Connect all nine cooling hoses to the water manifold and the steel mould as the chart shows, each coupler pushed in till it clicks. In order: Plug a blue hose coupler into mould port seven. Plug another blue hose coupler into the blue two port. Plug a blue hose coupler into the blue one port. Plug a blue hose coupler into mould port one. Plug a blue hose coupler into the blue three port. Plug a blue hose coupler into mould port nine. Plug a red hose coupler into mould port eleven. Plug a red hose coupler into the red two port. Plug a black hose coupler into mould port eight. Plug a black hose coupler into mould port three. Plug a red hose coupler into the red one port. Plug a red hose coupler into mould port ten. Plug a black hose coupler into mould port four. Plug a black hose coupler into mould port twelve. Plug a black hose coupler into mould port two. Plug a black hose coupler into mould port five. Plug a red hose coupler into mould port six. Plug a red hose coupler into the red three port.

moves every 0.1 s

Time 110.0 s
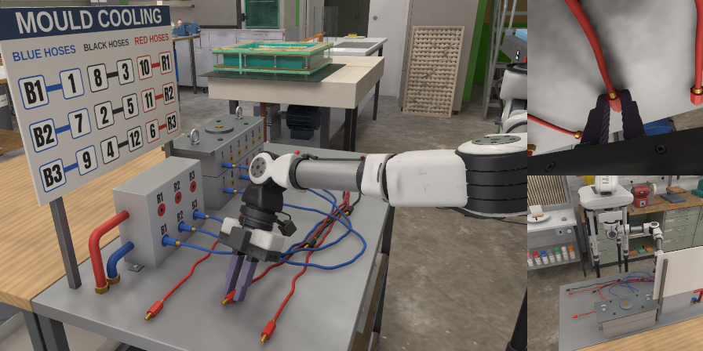C523 R485619402468586461579501438015e572549369

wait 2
R500491500500501500500
R500479501500504500500
R499469502500510500500e509483495
R499467504500515500500e513480493
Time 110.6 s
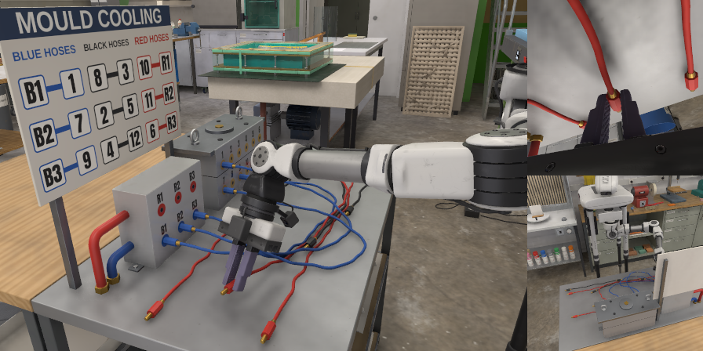C523 R485612402466586463574501433015e574545368

R499466505500518500500e516480492
R499467507500519500500e516481493
R499467508500519500500
R498467510500519499500
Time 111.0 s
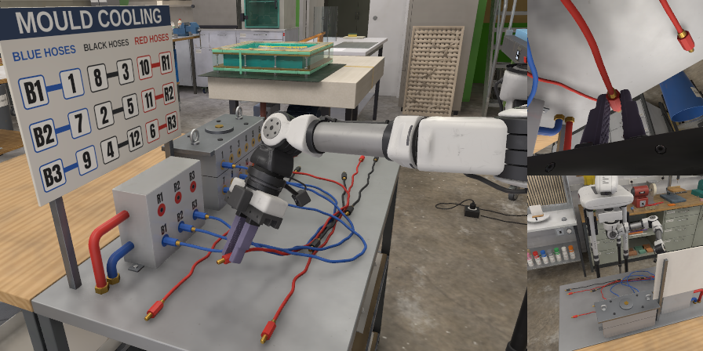C523 R485598405457586472555500416015e580537365

R496469514501519499500
R494470516501519500500
R492472519500519500500e501490502
R491475522500519500500e497491504
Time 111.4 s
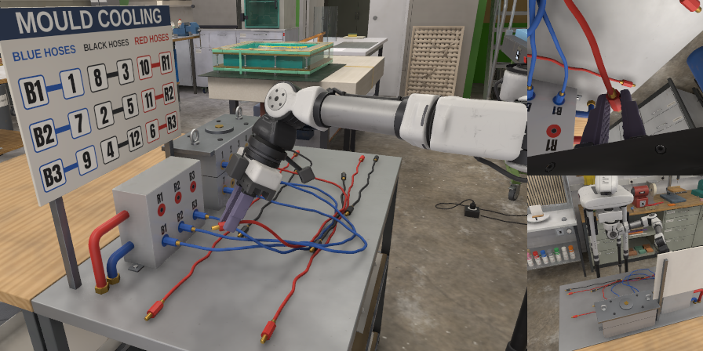C523 R483588410452586484534501406015e583534365

R489480527500519500500
R487485529500518500500
R485492531500518499500
R484496532500519500500
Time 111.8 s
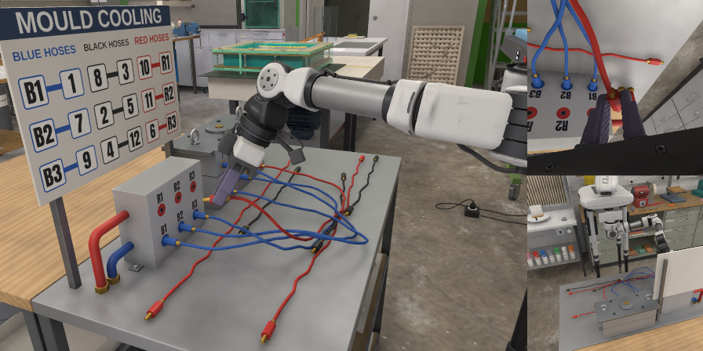C523 R478580421450586496508500400015e578533368

R484500532500519500500e482507511
R484501532500519500500e482506512
R484503532500519500500e481508513
R483507531500518500500e480511514
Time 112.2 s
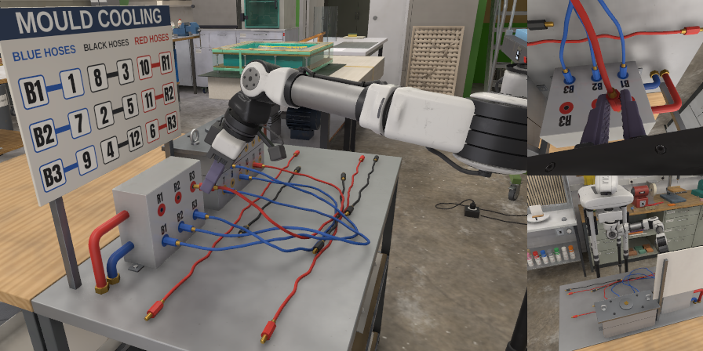C523 R472580434451587509481500402015e570536373

R482515527500515500500
R482522522500511500500
R485527515
R488525508
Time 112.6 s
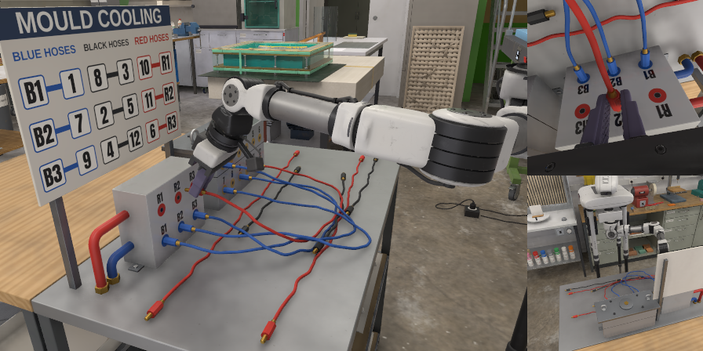C523 R464588445454587519462500407015e563543378

R493516502500500500500
hold
hold
hold
R499499500
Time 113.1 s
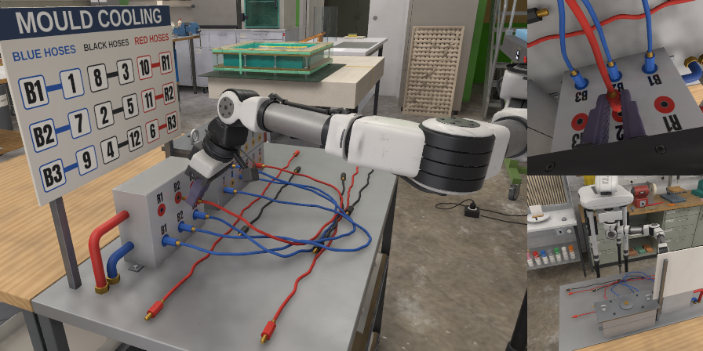C523 R462592445454587519462500407015e561545379

R497500501
R496500501
R495500502
R494499502e497497504
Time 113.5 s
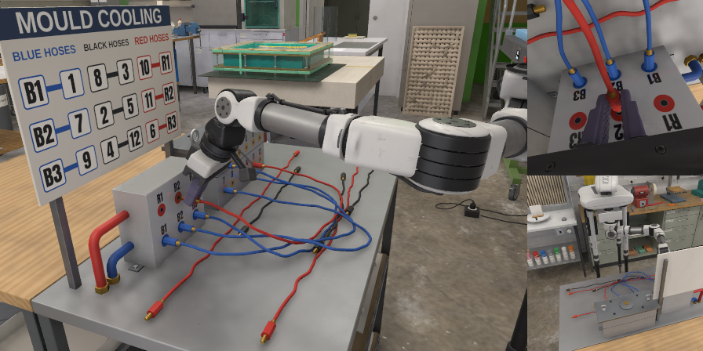C523 R461592446454587519462500407015e560546380

R494499503e496497505
R494500502e497498504
R494500502
R494500503
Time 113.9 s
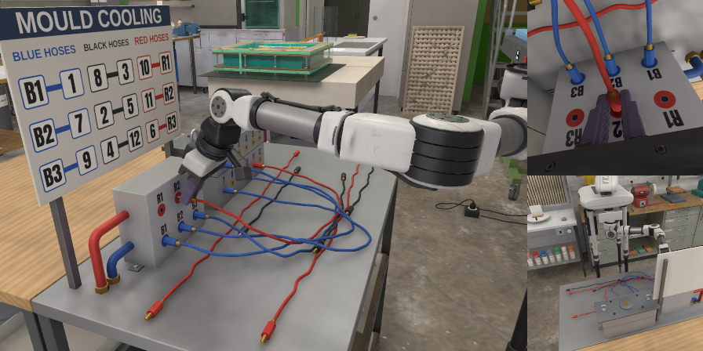C523 R459592447454587519462500407015e559545382

R493500503
R492500503
R491500504
R490500504
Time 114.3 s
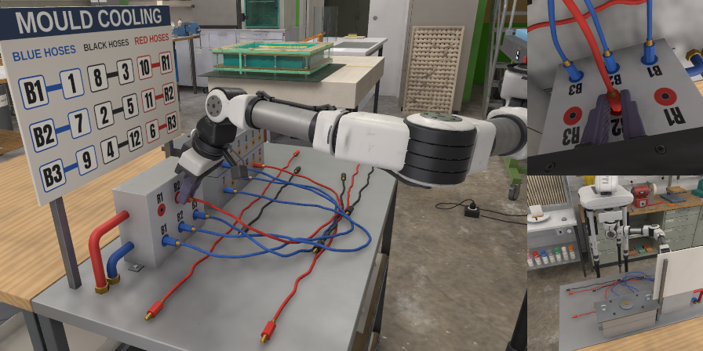C523 R457592447455587518462500407015e557545384

R491500504
R488500505
R487500505
hold
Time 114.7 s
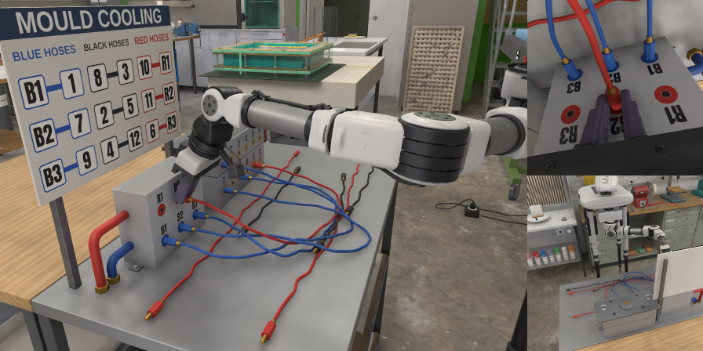C523 R456592448456588518462500407015e556545386

R499501500500500500500
hold
hold
hold
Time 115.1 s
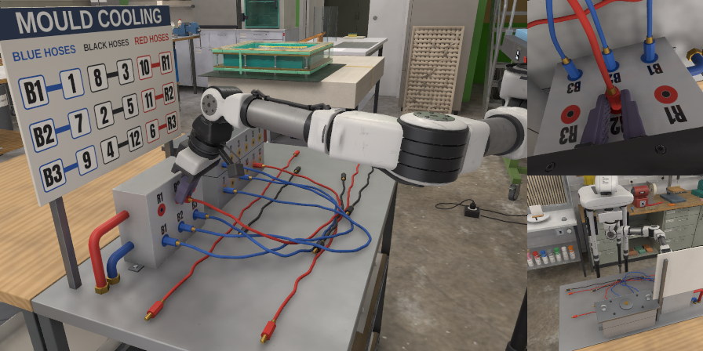C523 R456592448456588518462500407015e556545386

hold
hold
R500500500500500500500
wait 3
R500501500500500500515
R500501500500500500511
hold
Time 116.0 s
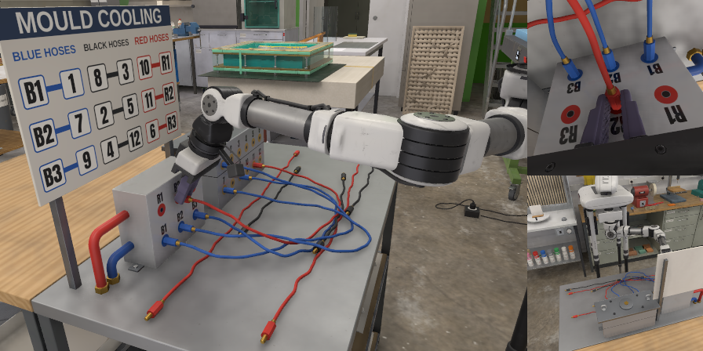C523 R456592448456588518462500407015e556545385

hold
R500498500
R504490500499500499500
R509479502499500497500
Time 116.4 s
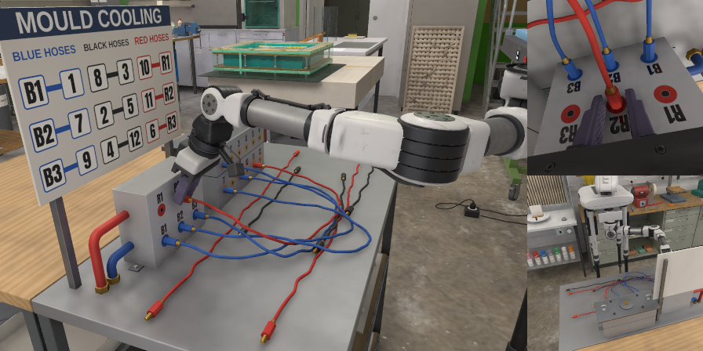C523 R457591448457588517462500407026e556545386

R518472513500506497500
R525471526500513499500e504486498
R530480539501518500500e501492500
R530491547501519500500e497498504
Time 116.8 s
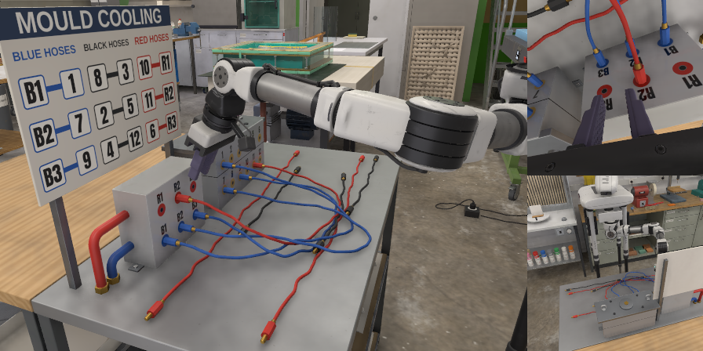C523 R466580457461589523449500414026e557540385

R530499551501519500500e494503507
R530501552501519500500e492503510
R530500551501519500500e490503513
R530500551501518499500e488504516
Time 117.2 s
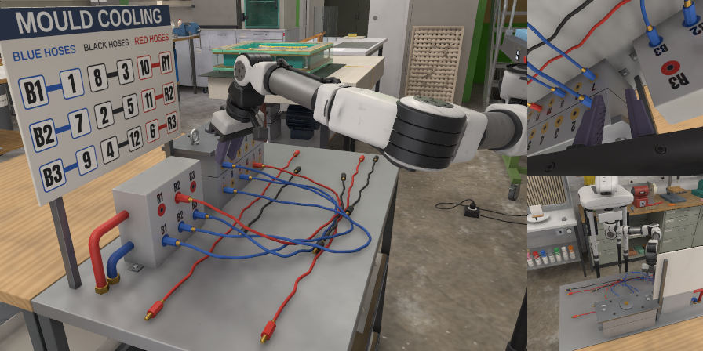C523 R479580477469589534428501430026e554541389

R530501551501518499500e487504518
R530501551501519500500e487505519
R530501550501519500500e486505522
R530500550501519500500e486504524
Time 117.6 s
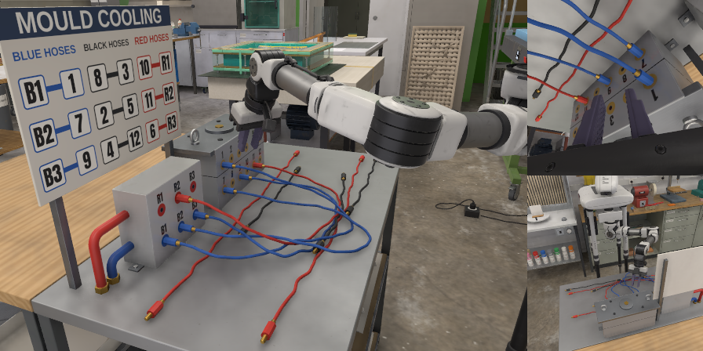C523 R491580498479589541413501451026e549542397

R531500551501518500500e486504526
R531500550501518500500e486506528
R531501550501519499500e486506531
R530502550501519499500e487505533
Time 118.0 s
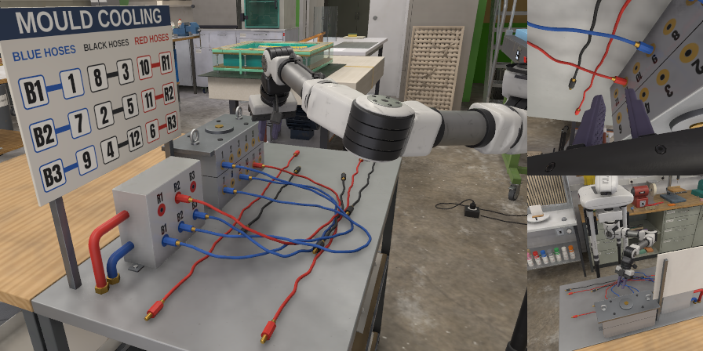C523 R504580518490588546403502476026e543544408

R530505550501518500500e488505535
R530508548501518500500e489509536
R529516546501519499500e491513535
R527525542501519499500e492517536
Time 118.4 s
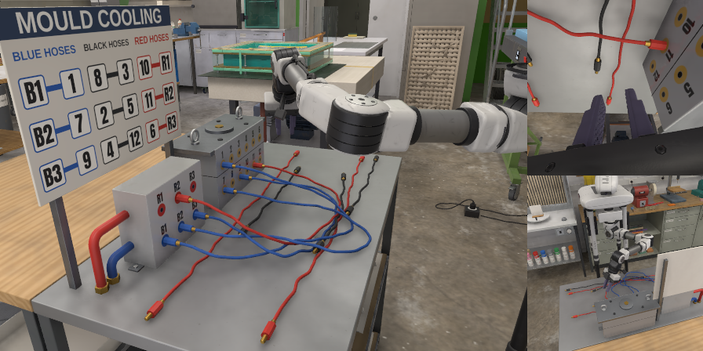C523 R516584538503588548400503502026e538547424

R523536535501518500500e494524530
R519542527502518500500e497529524
R513542517501515500500e499529517
R508535509501512500500e500521511
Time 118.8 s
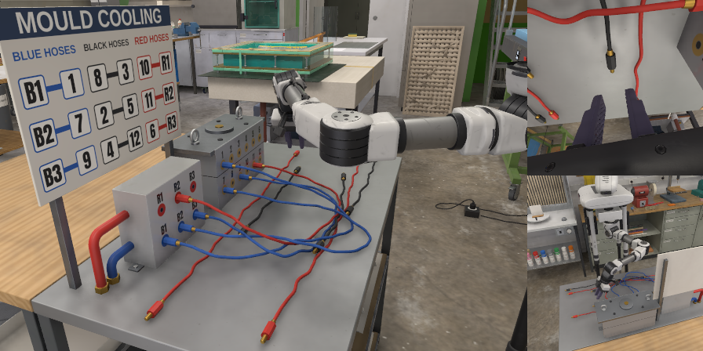C523 R524599549515587547404503526026e537558434

R504520504501507500500
R501506501
R500501500500500500500
hold
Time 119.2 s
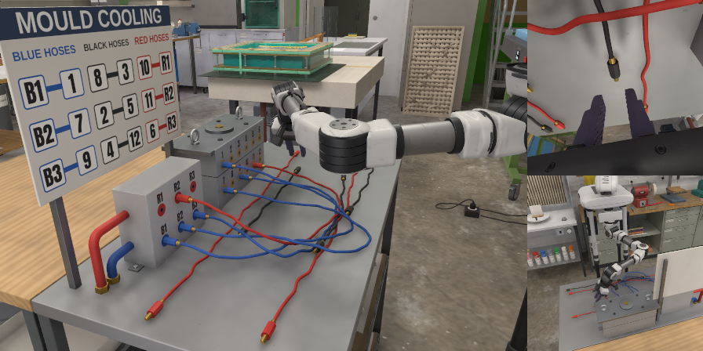C523 R525604550518586547405503532026e537561436

hold
hold
R500507501500501501500
R500516502500503501500
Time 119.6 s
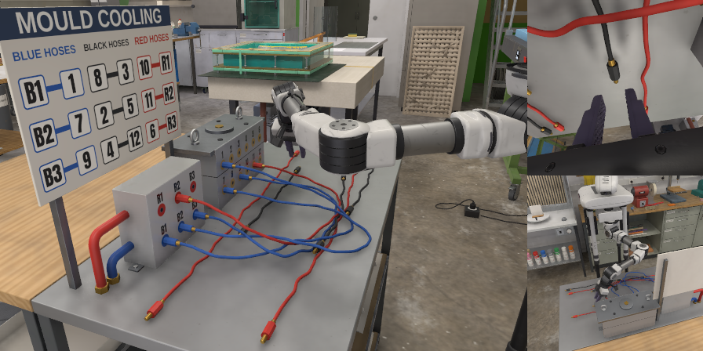C523 R525606550518587546406502533026e537561436

R501522504500504501500
R500523504500504502500
R500520503
R500516501
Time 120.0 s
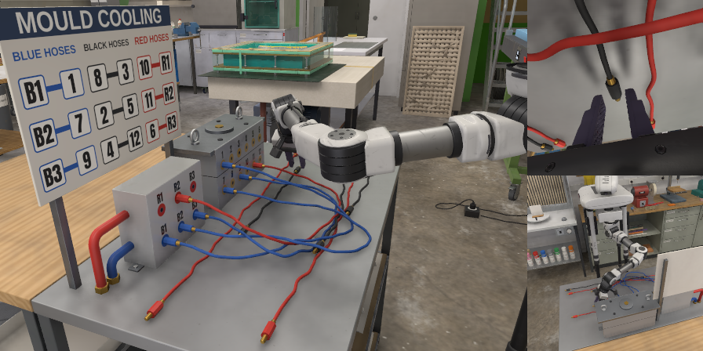C523 R525615552519587546407500537026e538566438

R500513500e501505498
R500512500e500502500
R500507500
hold
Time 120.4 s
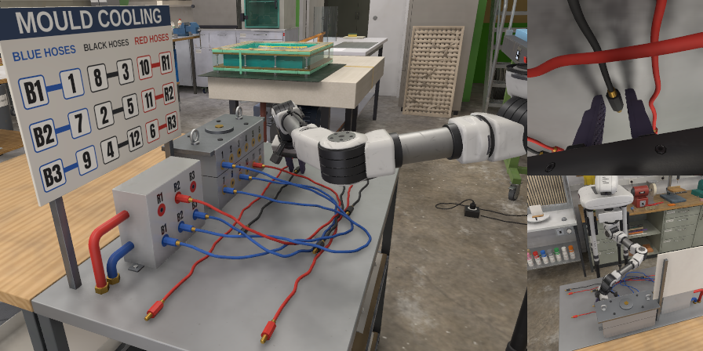C523 R525618552519587546407500537026e538568438

hold
R500501500500500500474
hold
hold
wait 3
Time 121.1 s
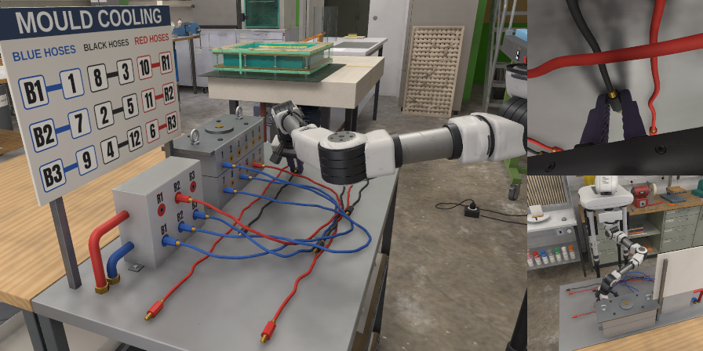C523 R525618552518587546407500537015e538568438

hold
hold
R500487499500498500500
R499471498500495500500
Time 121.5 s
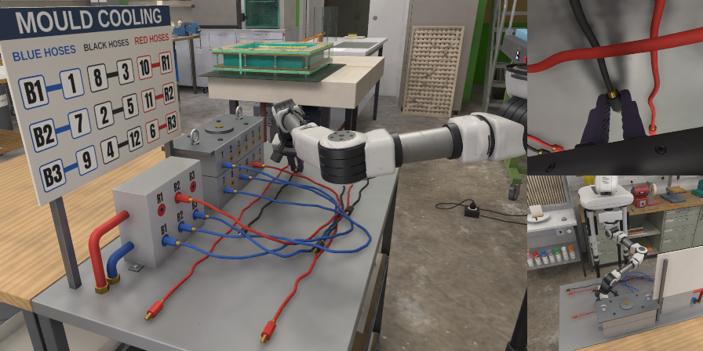C523 R525617552518587546407500536014e538567437

R496454497500489500500e498474491
R495445496500483500500e498466489
R494441497500480500500e498462492
R495440500500480500500e500461497
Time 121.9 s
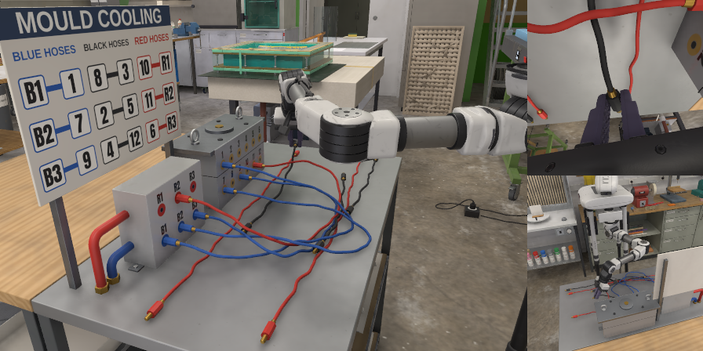C523 R523594550506587549401500513014e537555434

R495439504500480500500e502459501
R496441507500480500500e503459508
R497441512501480500500e504460515
R497442517502480501500e506460518
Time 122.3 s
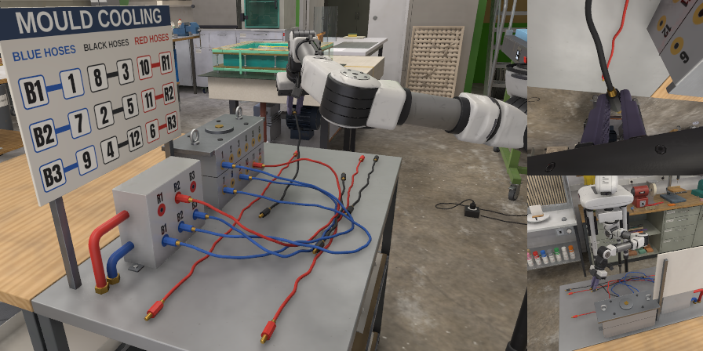C523 R522570554493587549401501485014e538538436

R498444522505480502500e508463518
R497444525509480504500e509466516
R498445528511480505500
R498445529512480506500e507480524
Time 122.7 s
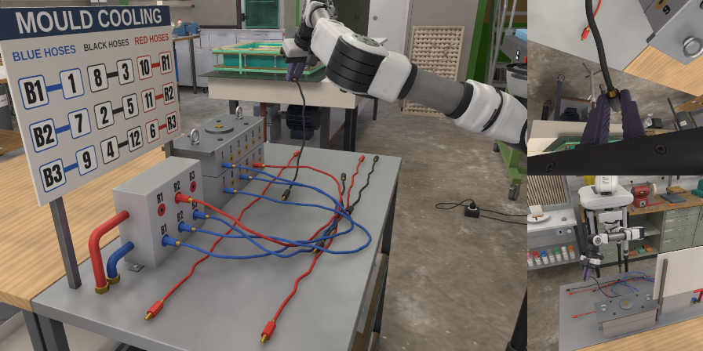C523 R521547564474580555409500458014e542524443

R498445529510480506500e507487531
R496448525509480505500e506495536
R491460508505480504500e505497526
R484478486502480502500
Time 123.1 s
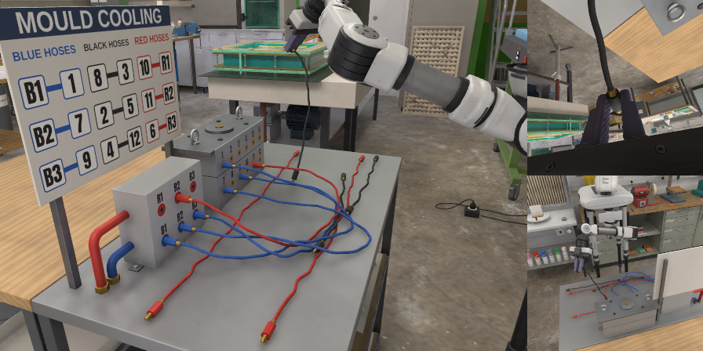C523 R519529571454572552425500434015e544521456

R479501466500480501500
R479521455499480500500
R480533451498480497500e495505469
R481535450496480495500
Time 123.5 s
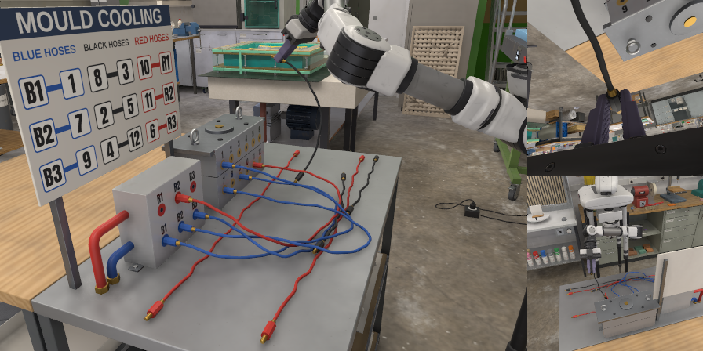C523 R510537553443574537446500416014e543521447

R482534450496481493500
R483535450496484493500e496511472
R483535452496491493500e497513467
R483534452496497493500e498517463
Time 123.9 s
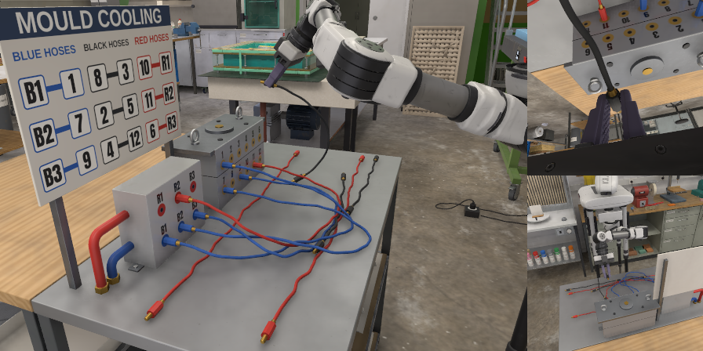C523 R503551533445580522462499407014e541525435

R483534453497499492500e499521461
R484535453497500492500e501522461
R484536454498500494500e503522462
R484537456498500496500e505524462
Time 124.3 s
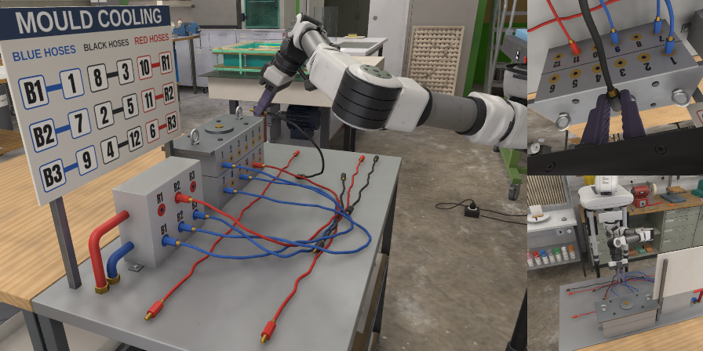C523 R496565514452586519462500407014e541534419

R485541462e505526468
R485547470499500499500e505528473
R487553480e504529480
R489556488e502528489
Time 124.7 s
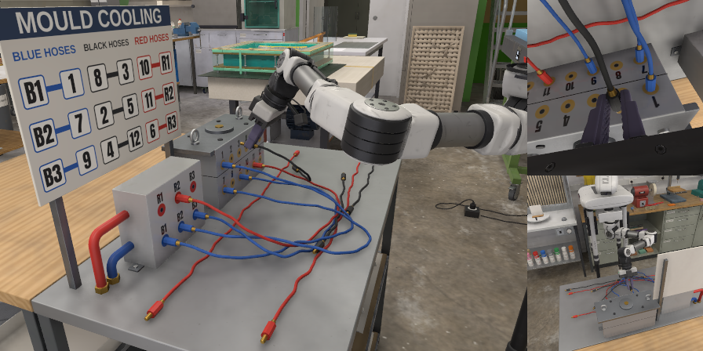C523 R490585503454587518462500407014e543545408

R492558496e500530496
R493557501
R494549503e499524503
R494537503
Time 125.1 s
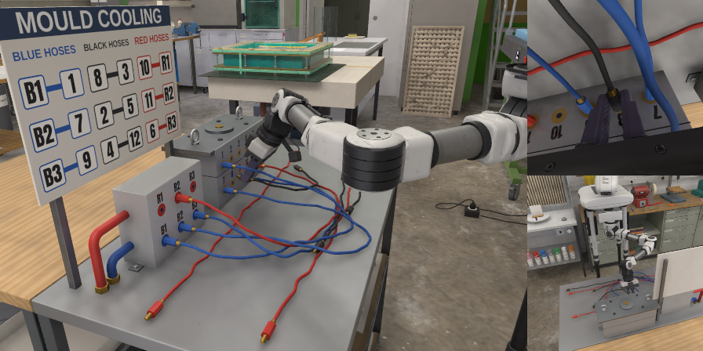C523 R487606503454587518462499407014e543557407

R496519502
R498506501
hold
hold
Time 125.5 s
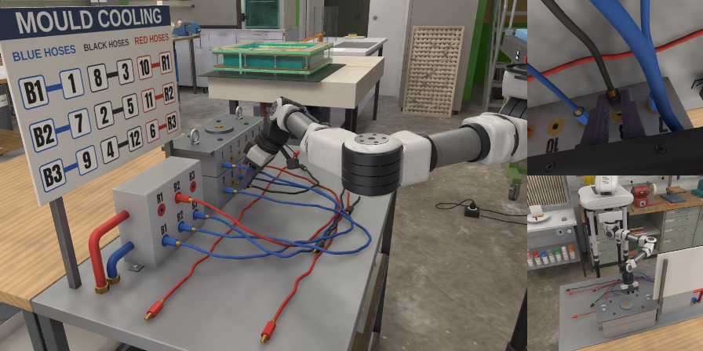C523 R486609504454587518463500407014e543560408

R499500500
R498501501
R496501502
R495500502
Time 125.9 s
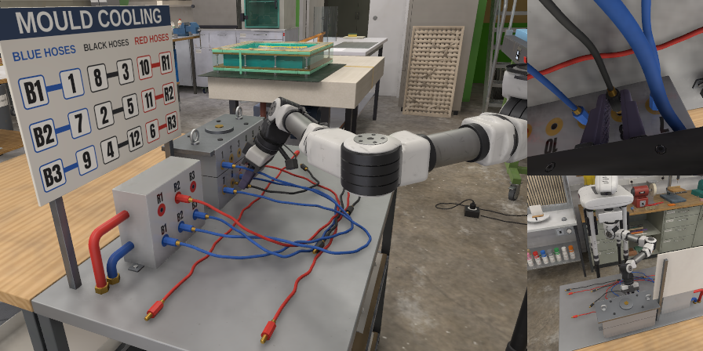C523 R485610504454587518463499407014e543560408

R494500502
R495500502
R495500503
R494500503
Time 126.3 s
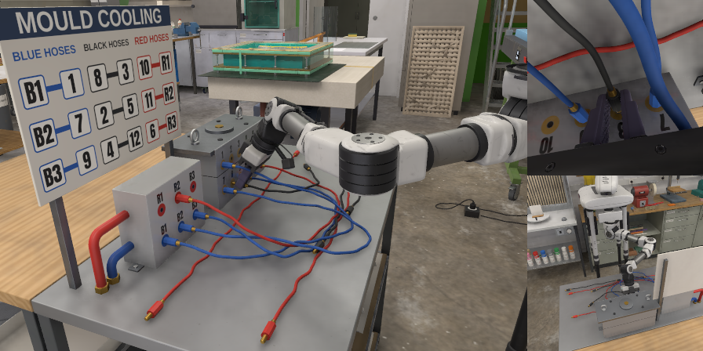C523 R483610505454587518463499407014e542560410

R493499503
R493499503
R493499503
R491500503
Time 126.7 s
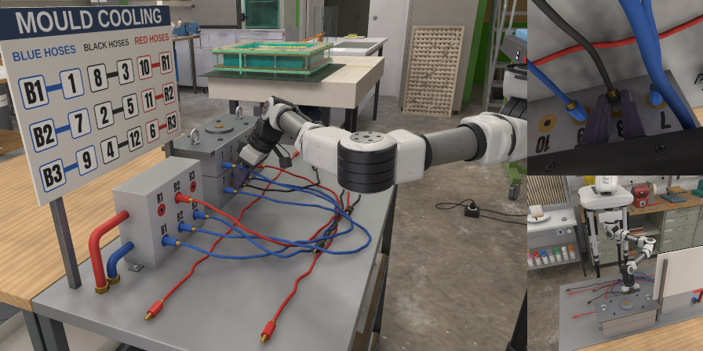C523 R482610506455587517463499407014e542560411

R490500504
R490500504
R489500504
R487500505
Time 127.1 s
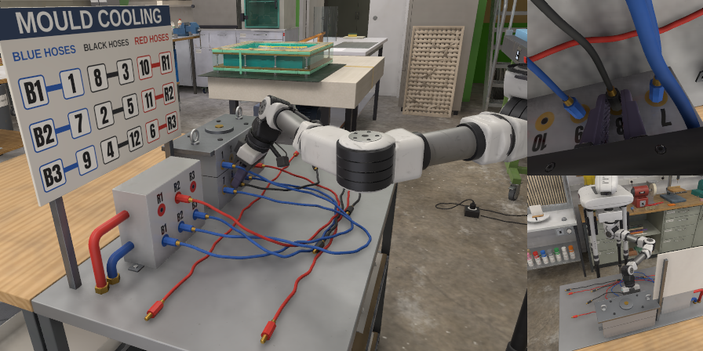C523 R480609506455588517463499407015e541560413

R487500505
R499501500500500500500
R499501500501500502500
hold
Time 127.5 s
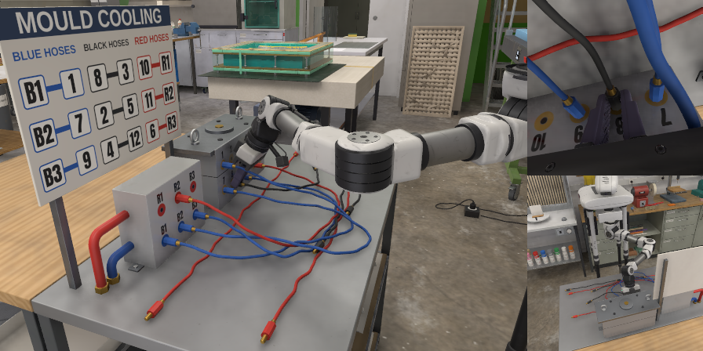C523 R480609506455588517463499407015e541560413

hold
hold
hold
R500500500500500500500
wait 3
R500500500500500500514
R500500500500500500511
hold
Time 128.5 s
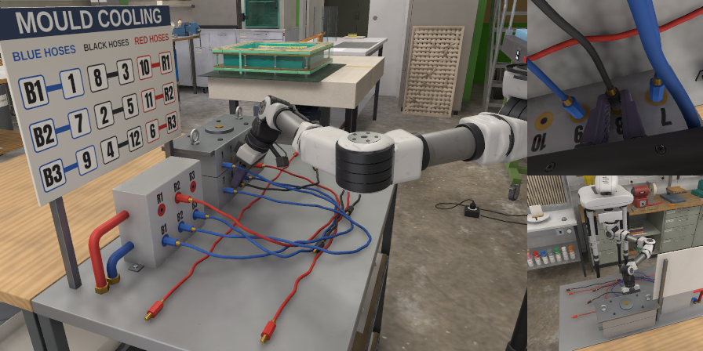C523 R480609506455588517463499407014e541560413

hold
hold
R500501500
hold
R502492499501500501500
